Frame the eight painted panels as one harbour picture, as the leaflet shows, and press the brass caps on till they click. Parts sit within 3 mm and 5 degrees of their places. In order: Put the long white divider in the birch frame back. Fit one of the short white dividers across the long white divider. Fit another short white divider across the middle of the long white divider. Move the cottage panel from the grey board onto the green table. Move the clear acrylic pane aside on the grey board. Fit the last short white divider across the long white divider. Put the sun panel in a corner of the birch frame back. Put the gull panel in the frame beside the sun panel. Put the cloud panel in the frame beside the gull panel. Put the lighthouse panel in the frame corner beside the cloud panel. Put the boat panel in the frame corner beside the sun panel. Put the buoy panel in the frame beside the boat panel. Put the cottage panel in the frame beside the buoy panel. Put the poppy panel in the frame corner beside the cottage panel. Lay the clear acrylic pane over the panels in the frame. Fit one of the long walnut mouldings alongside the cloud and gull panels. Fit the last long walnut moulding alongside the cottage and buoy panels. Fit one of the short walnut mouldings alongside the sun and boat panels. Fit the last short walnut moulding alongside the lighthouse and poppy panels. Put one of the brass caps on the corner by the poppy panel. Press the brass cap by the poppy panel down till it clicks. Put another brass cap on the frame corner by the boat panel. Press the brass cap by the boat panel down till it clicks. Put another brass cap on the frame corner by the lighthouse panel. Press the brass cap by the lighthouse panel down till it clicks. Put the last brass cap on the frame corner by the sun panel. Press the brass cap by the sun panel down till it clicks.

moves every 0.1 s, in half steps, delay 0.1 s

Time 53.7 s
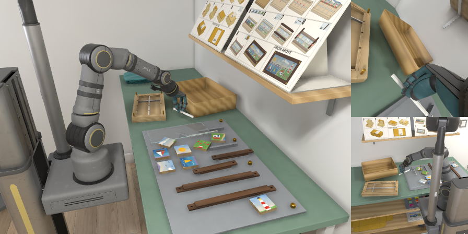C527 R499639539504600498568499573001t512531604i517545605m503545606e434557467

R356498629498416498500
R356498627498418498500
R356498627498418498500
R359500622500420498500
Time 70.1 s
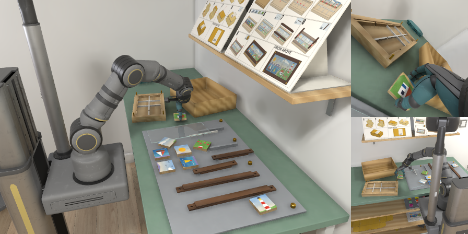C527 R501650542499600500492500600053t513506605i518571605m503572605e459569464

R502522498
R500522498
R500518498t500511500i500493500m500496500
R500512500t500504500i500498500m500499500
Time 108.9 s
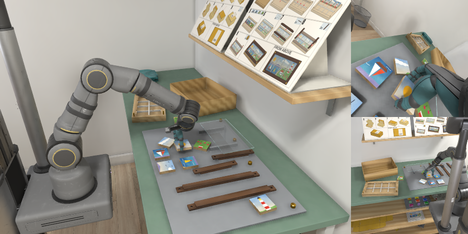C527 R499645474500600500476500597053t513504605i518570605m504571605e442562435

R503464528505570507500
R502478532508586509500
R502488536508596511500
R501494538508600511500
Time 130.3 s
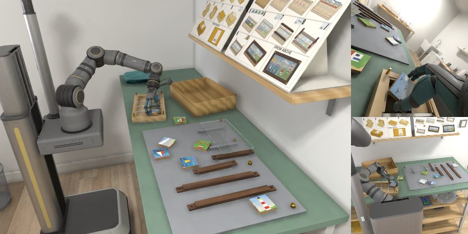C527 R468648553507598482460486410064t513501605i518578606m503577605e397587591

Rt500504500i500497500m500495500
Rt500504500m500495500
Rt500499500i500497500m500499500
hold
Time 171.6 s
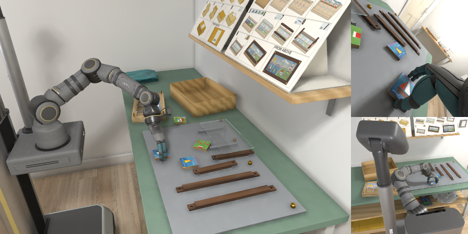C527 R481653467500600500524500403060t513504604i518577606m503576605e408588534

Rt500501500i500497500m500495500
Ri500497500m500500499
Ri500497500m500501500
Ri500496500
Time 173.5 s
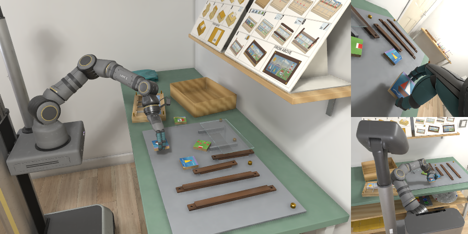C527 R481642471500600500527500404053t513507604i518573605m503573605e405584535

R458482670508448497500e380450555
R455494682508444497500
R451500687510442496500
R452502689510442496500
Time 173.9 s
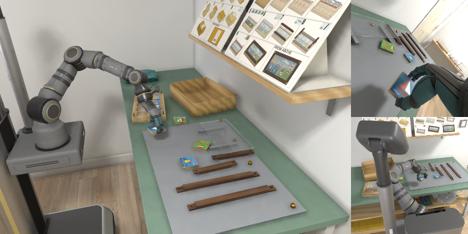C527 R475638496502600504551502414053t513507604i518573605m503573605e389577543

R452500691510442496500
R452500691507442495500
R452500691507442495500
R452500691507442495500
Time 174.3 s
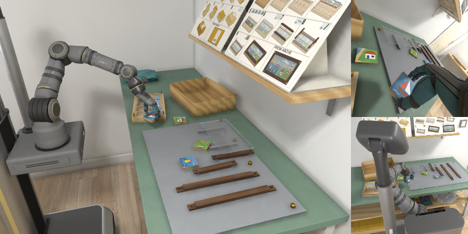C527 R468638524503600509574503433053t513507604i518573605m503573605e372571546

R452500691510442496500
R454500691510442496500
R454500691510444496500e463498498
R454500691510444496500e474504504
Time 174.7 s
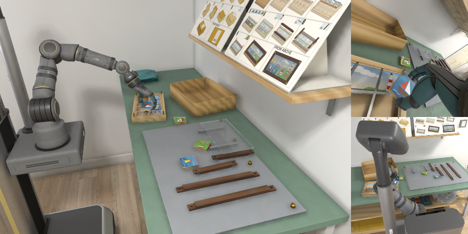C527 R462638553503599513591503458053t513507604i518573605m503573605e362569545

R452500691509442494500
R454500689509442494500
R455500682509444494500
R463510659508452497500
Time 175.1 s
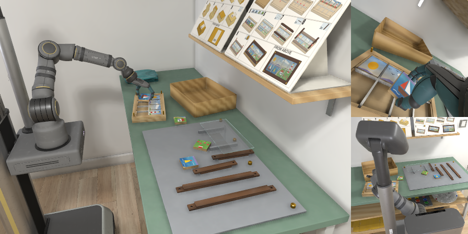C527 R455639582501598517599502486053t513507604i518573605m503573605e359570546

R470520629508460497500
R480532585
R490536546504486499500
R497528517
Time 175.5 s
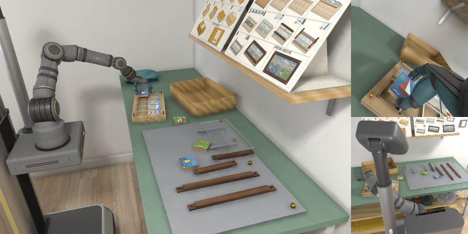C527 R451642601499598520600500506053t513507604i518573605m503573605e361572549

R501518504
hold
R502502498
hold
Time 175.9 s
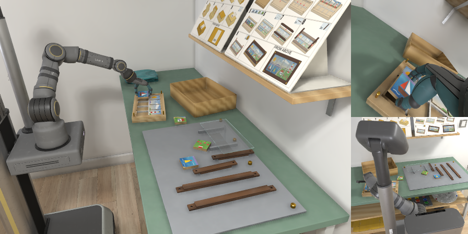C527 R450645603498598521600500508053t513507604i518573605m503573605e362574550

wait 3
R502498498
hold
hold
R502504498
R502510498500498500500
R502514498
R502512498
R498508498
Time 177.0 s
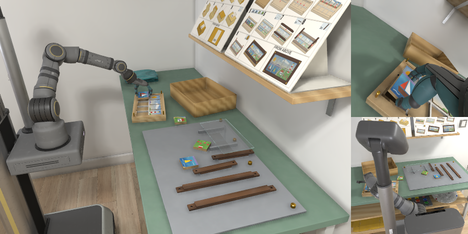C527 R450646603498598521600500508053t513507604i518573605m503573605e362574550

R495506497
R495506497
R497506496
R501504494
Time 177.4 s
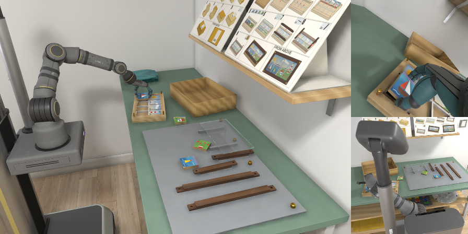C527 R450647603498598521600500509053t513507604i518573605m503573605e362574550

R501504494t500511499i499493500m501496499
R501502492t500504500i500498500m500498500
Rt500499500i500501500m500501500
Rt500499500i500501500
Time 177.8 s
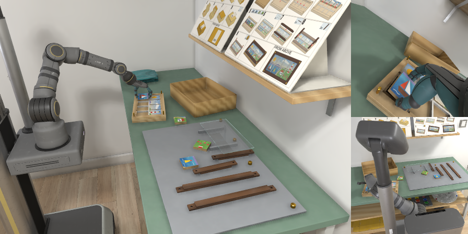C527 R450648602498598521600500509054t513507604i518573605m503573605e362574550

Rt500498500i500501500m500502500
Rt500497500i500502500m500502500
Rt500496500i500504500m500504500
Rt500496500i500503500m500502500
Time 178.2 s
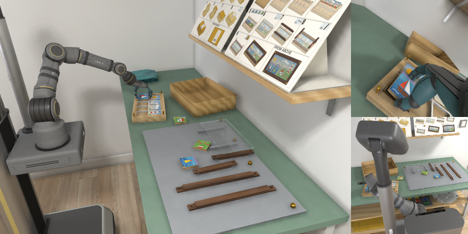C527 R450648602498598521600500509058t513505604i518575605m503576605e362574550

hold
Rm500499500
R502498500t500497500i500502500m500501500
R502496500t500498500i500501500
R502492498
hold
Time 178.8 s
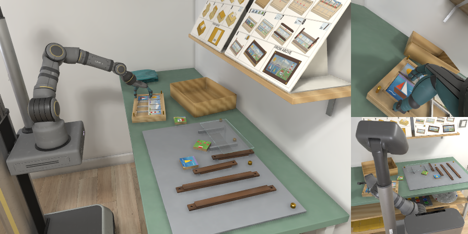C527 R450648602498598520600500509067t513499604i518579605m503578605e362574550

R502494498
hold
hold
R502488498
R501474496m500501500
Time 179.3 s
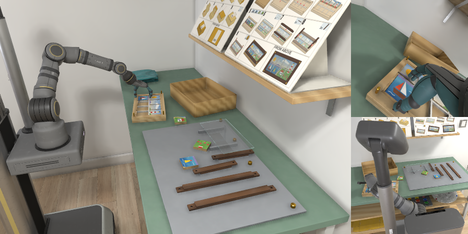C527 R450647602498598521600500509067t513499604i518579605m503579605e362573549

R503454481500492500500
R505444459500480498500
R511454413497456496500
R516472369495434495500
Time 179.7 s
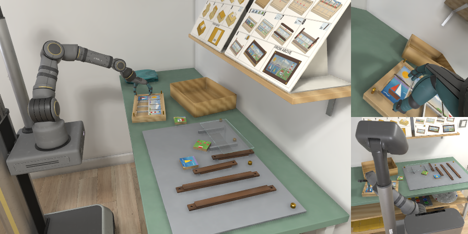C527 R450641599498598520599500513068t513499604i518579605m503579605e362570546

R517488343493420493500
R516490335494414489500
R513488331494410487500
R512488323495406485500
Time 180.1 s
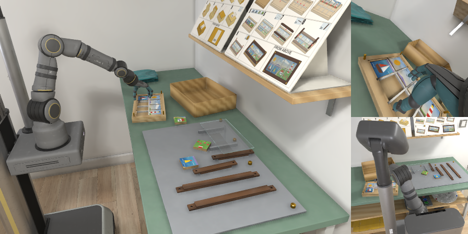C527 R452640577493599515587499549068t513499604i518579605m503579605e373558524

R511492317495404485500
R508494314496404487500e529502467
R504496311496406489500
R497498308494406489500
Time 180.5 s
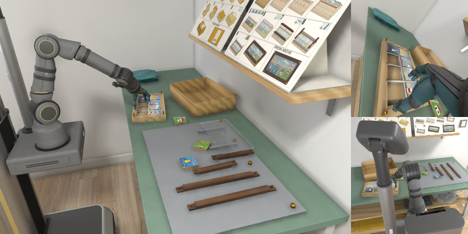C527 R453639550494599509554496584068t513499604i518579605m503579605e376555511

R493498306494408491500
R489500307492410491500
R487500320493416493500
R488502338493424493500
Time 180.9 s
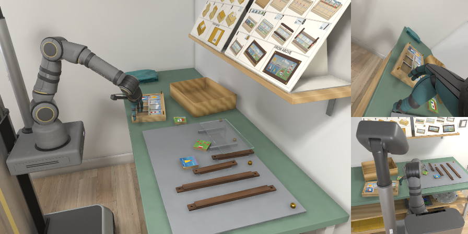C527 R452638522498600504510496599068t513499604i518579605m503579605e384558509

R490502370493440495500
R491502404493456497500
R494502440496472499500
R496502466
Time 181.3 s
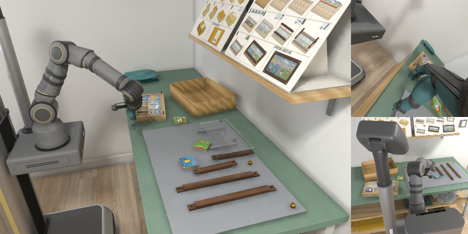C527 R450638503500600501479499598068t513499604i518579605m503579605e392561506

R499500484
hold
hold
hold
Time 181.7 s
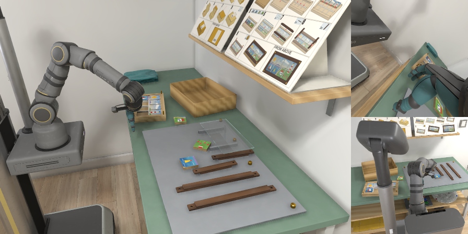C527 R450638500500600500475500597068t513499604i518579605m503579605e394562505

hold
B502497500
B508490500
B516479500
B523469500
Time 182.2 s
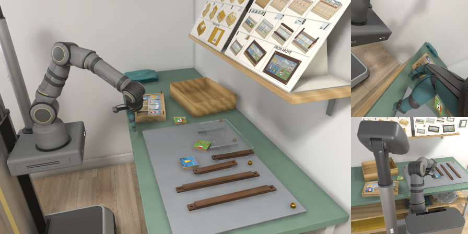C527 R452638498501600500475500597068t513499604i518579605m503579605e395562504

B530460500
B535454500
B539448500
B541445500
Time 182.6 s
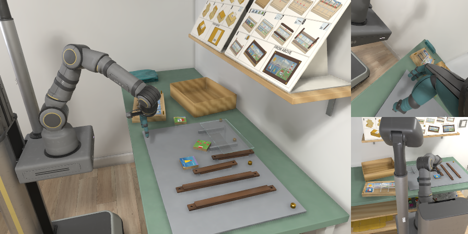C527 R468638485501600500475500597068t513499604i518579605m503579605e409562492

B542443500
B542444500
B540447500
B537452500
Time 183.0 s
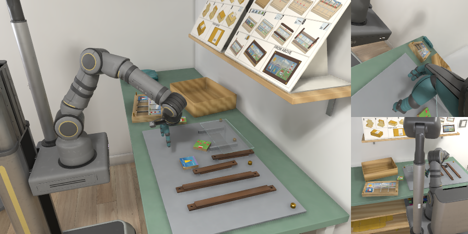C527 R490638467500600500475500597068t513499604i518579605m503579605e431562474

B532458500
B526466500
B519475500
B511485500
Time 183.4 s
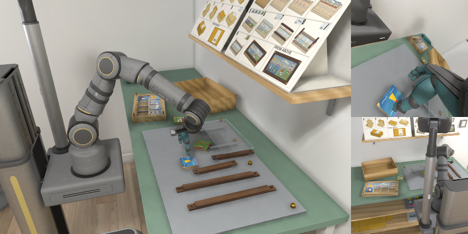C527 R506638454500600500475500597068t513499604i518579605m503579605e448562461

hold
hold
hold
hold
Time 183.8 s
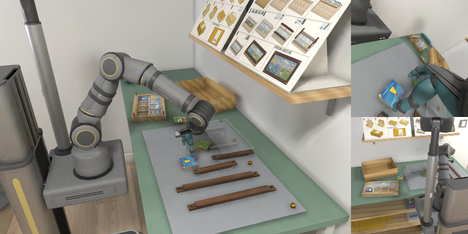C527 R508638452500600500475500597068t513499604i518579605m503579605e451562458

hold
R500508500
R500518500
R500536502
R500550502
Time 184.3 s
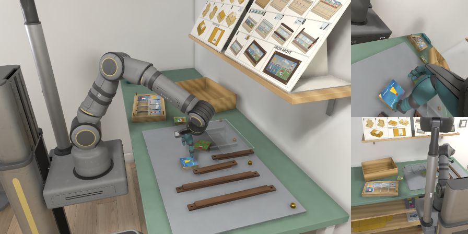C527 R508639452501600500475500597068t513499604i518579605m503579605e452562458

R500552502500502502500
R500544500
hold
R500514500
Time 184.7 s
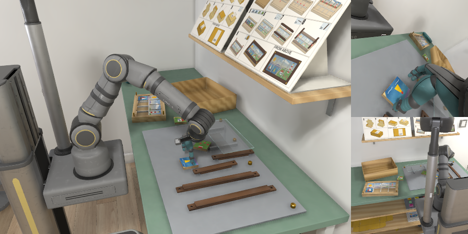C527 R508646453500600500475500597068t513499604i518579605m503579605e454564458

hold
hold
hold
hold
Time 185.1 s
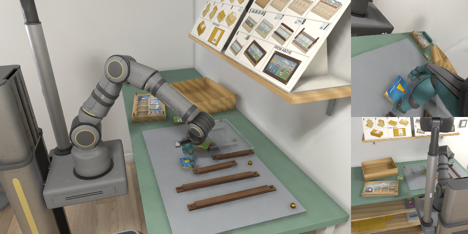C527 R508648453500600500476500597068t513499604i518579605m503579605e455565458

hold
hold
hold
R500500502
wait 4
R502508498
R502518498500500498500
R502526498
